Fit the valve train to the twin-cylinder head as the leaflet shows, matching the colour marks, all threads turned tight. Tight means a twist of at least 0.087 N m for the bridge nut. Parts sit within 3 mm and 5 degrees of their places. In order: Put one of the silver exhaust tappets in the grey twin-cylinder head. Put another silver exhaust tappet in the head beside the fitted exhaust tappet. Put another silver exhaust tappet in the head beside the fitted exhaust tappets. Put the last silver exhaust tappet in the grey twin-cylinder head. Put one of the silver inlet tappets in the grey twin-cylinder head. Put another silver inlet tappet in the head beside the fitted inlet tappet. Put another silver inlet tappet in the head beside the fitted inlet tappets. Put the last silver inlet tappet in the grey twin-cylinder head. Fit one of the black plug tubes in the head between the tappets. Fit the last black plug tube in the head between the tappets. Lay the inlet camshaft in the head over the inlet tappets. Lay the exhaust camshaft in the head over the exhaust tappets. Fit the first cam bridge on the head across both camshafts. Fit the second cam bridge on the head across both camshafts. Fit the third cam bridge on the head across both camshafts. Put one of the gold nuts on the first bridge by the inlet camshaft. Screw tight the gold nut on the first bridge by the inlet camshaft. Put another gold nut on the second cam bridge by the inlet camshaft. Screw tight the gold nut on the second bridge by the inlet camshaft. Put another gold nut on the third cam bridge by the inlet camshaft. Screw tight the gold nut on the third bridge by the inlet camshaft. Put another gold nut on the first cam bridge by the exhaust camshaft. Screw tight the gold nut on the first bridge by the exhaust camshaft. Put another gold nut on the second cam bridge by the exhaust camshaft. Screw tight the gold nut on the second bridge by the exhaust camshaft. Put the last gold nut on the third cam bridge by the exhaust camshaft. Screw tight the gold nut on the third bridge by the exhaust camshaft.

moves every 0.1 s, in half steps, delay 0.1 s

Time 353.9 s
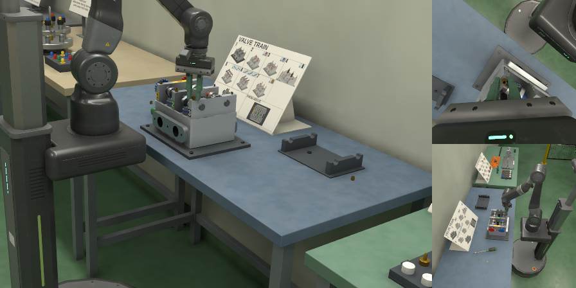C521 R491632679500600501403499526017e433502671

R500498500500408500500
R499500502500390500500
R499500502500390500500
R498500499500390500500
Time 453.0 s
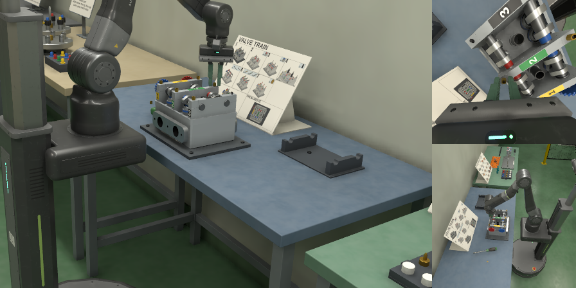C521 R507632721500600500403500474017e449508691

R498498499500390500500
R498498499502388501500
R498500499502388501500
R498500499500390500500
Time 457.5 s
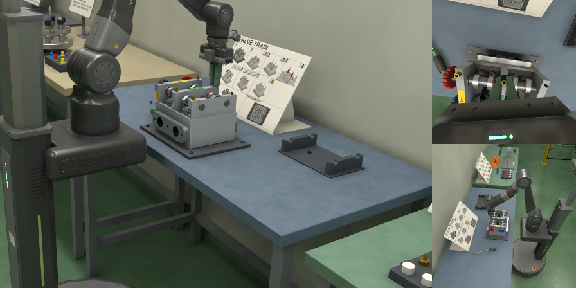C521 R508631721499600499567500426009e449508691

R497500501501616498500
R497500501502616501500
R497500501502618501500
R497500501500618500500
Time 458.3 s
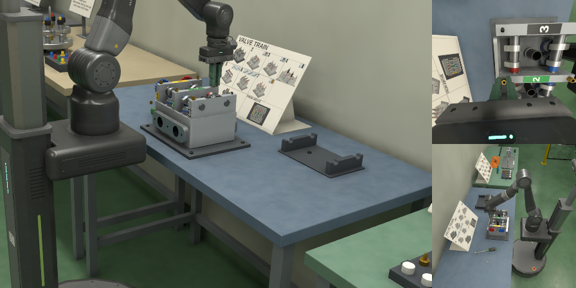C521 R508632721500600500415500447009e449508691

R497500501502570501500
R497500501502528501500
R497500501500506500500
hold
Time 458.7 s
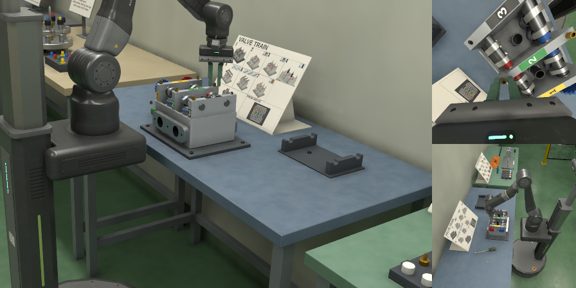C521 R507632721500600501400500497017e449508691

hold
hold
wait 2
R498498499500454500500
R498498499500408500500
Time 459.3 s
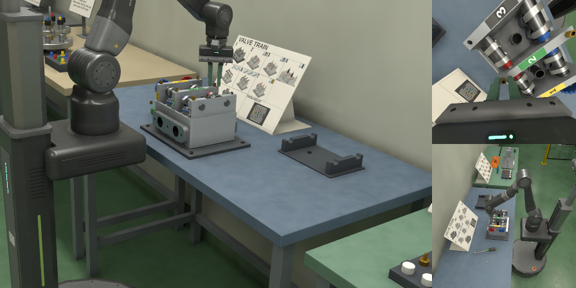C521 R507632721500600500400500497017e449508691

R498498499500390500500
R498500499500390500500
R500500500502390501500
R498500499502388501500
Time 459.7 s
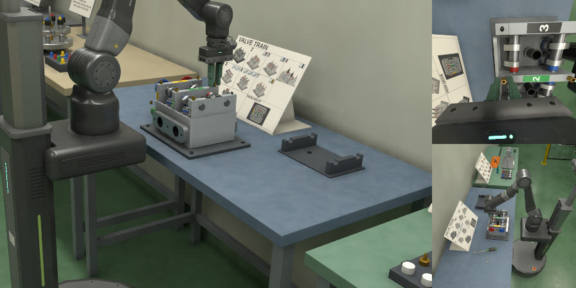C521 R507632721500600500428500430017e449508691

R498498499500388500500
R498498499500390500500
R498498499500390500500
R499500497500388500500
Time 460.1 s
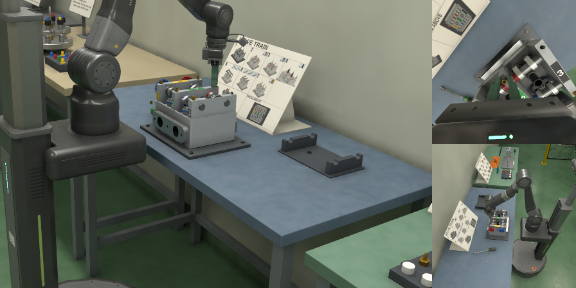C521 R507632721499600500503500400017e449508691

R498498499500388500500
R498498499500390500500
R498498499500390500500
R498500499500388500500
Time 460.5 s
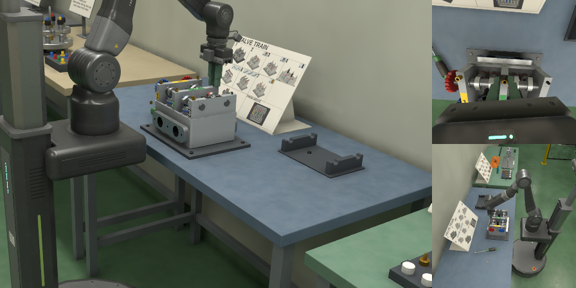C521 R507632721499600499582500443017e449508691

R498500499500388500500
R499500497500390500500
R499498497500390500500
R498498499500390500500
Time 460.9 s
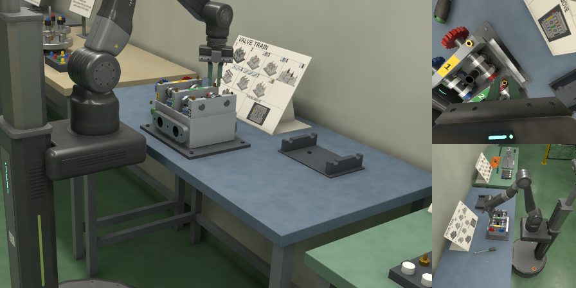C521 R507632721500600499599501512017e449508691

R498498499500388500500
R500500500502388501500
R500500500502390501500
R498498499500390500500
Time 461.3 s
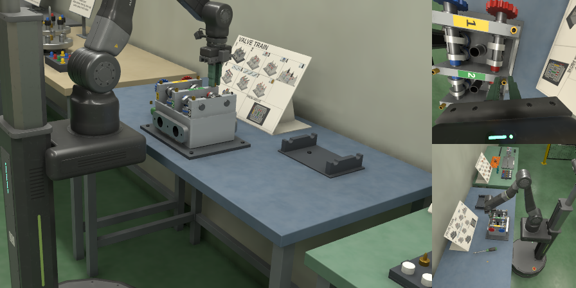C521 R507632721500600499549501587017e449508691

R498498499501388498500
R498498499501392498490
R499500497500408500500
R498500499500428500500
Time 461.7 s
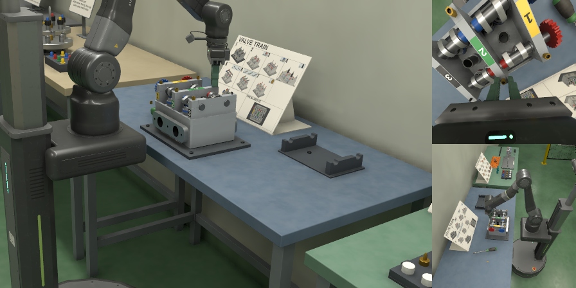C521 R507632721501600500479500598017e448508691

R498500499500460500500
R498498499500486500500
hold
hold
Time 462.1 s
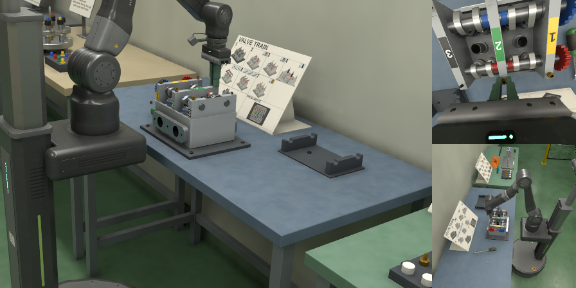C521 R508632721501600500448501585010e448508691

R497498501500502500497
hold
hold
R497498501500548500500
R497498501500594500500
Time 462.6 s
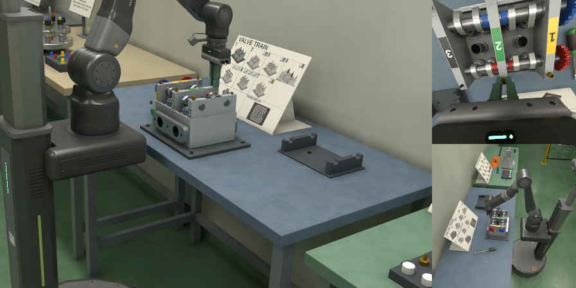C521 R508632721501600500451500587009e448508691

R497498501500612500500
R497498501500614500500
R497498501500616500500
R497498501500616500500
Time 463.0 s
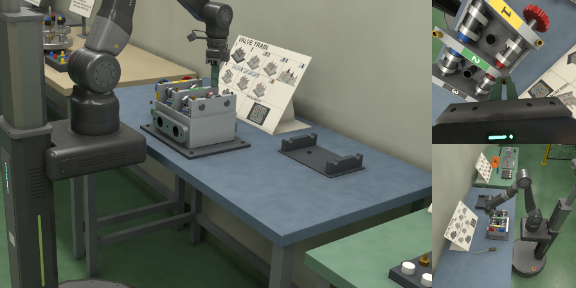C521 R508632721500600499541500591009e449508691

R497498501500616500500
R497498501500616500500
R497498501500614500500
R497498501500614500500
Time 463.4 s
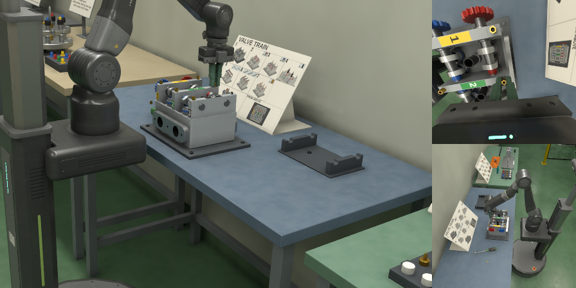C521 R508632721500600499592500540009e449508691

R497498501500616500500
R497498501500616500500
R497498501500614500500
R497498501500614500500
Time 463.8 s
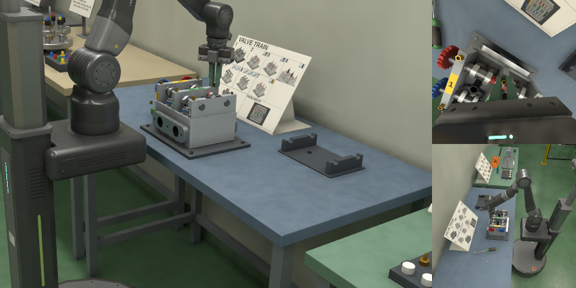C521 R508632721500600499591500458009e449508691

R497498501500616500500
R497498501502616501500
R497498501502616501500
R497498501500614500500
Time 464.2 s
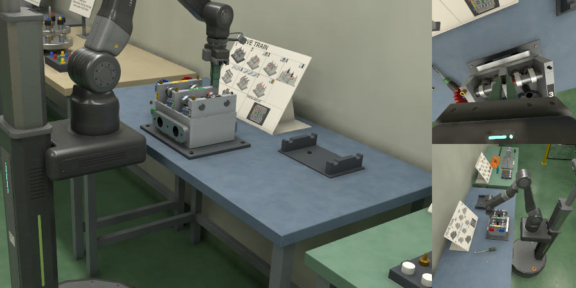C521 R507632721499600500528500404009e449508691

R497498501500612500500
R497498501500614500500
R497498501500614500500
R497498501500614500500
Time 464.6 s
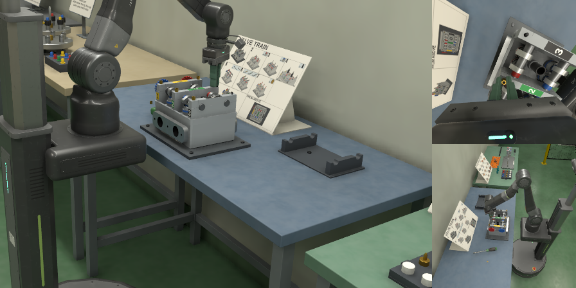C521 R508632721500600500446500416009e449508691

R497498501501614498500
R497498501501610498500
R497498501500598500500
R497498501500584500500
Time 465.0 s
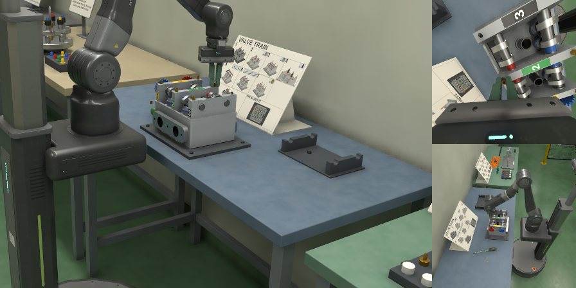C521 R508632721500600500401500483009e449508691

R497498501500564500500
R497498501501546498500
R497498501501534498500
R497498501500526500500
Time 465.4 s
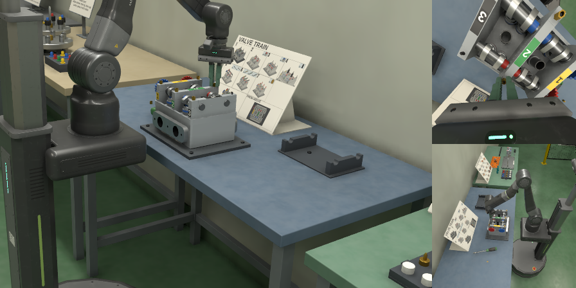C521 R508632721501600500404501527009e449508691

R497498501500522500500
R497498501500522500500
R497498501503524499500
R497498501503526499500
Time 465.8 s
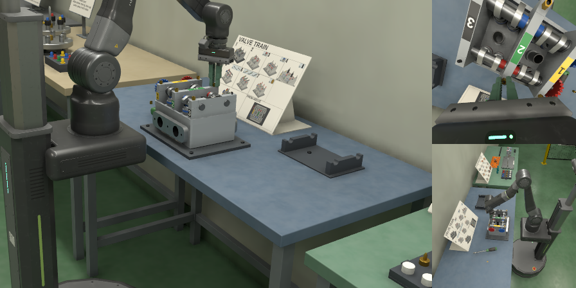C521 R508632721500600500410500543010e449508691

R497498501500526500500
R497498501500526500500
R497498501500520500500
R497498498500512500500
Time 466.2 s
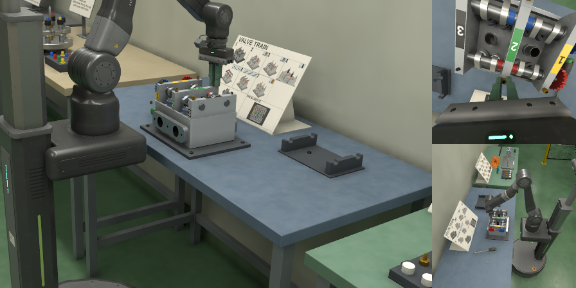C521 R508632721501600500419500559010e449508691

R497498498500506500500
hold
hold
R496498499500500500510
R496498499500500500507
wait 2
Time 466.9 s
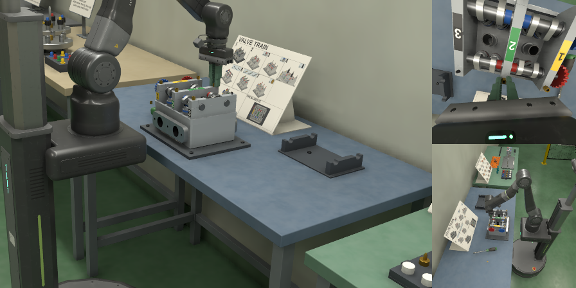C521 R508632721501600500421501562010e448508691

hold
hold
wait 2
R499486497
R497470501500498500500
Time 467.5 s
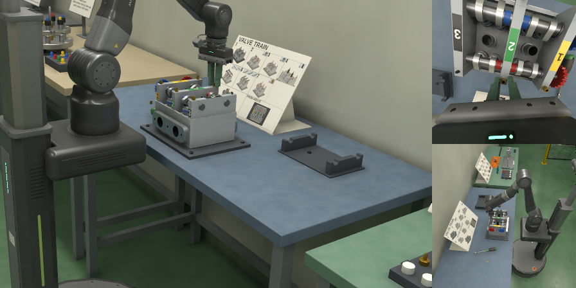C521 R507632721501600500421500562017e448508691

R488458514500486500500
R475454531500468500509
R455464554500444500500
R440480573500426500500
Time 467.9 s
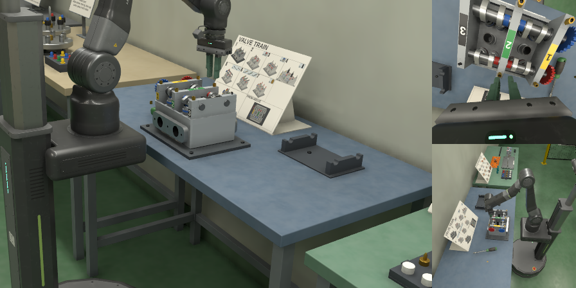C521 R505624725501600500415500552017e443506688

R433494583500416500500
R431504586500412500500
R431514586501412503500
R431520586501412503500
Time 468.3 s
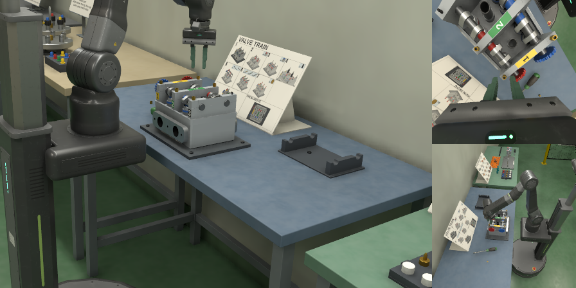C521 R489622744501600500401501487026e437507695

R432524585502412501500
R432526585502414501500
R433532583502414501500
R436536582502416501500
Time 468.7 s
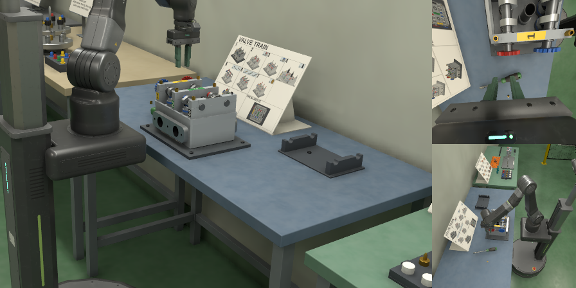C521 R475628763500600500429500429026e434510706

R436540580502418501500
R436544580502418501500
R438548576500420500500
R442554574500424500500
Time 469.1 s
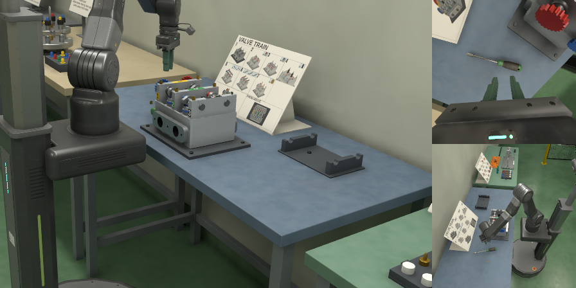C521 R463635778500600500477500403026e431515717

R445562569502428501500
R449570562502434501500
R459576547502448501500
R471576533502464501500
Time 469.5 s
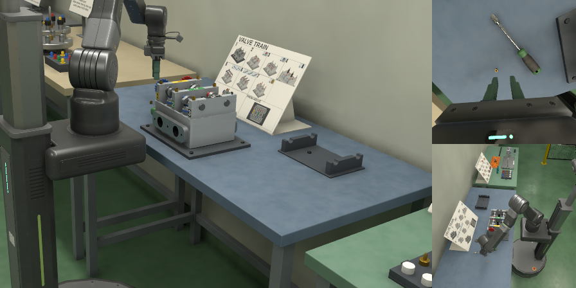C521 R451649794500600499530499405026e427525732

R487560516502480501500
R496538502
R499516497
R499506497
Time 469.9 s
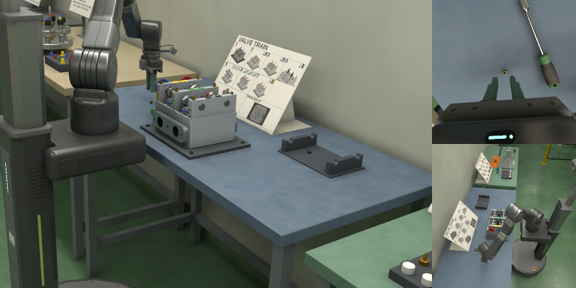C521 R447663799500600500547500412026e426534742

hold
hold
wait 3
R501496496
hold
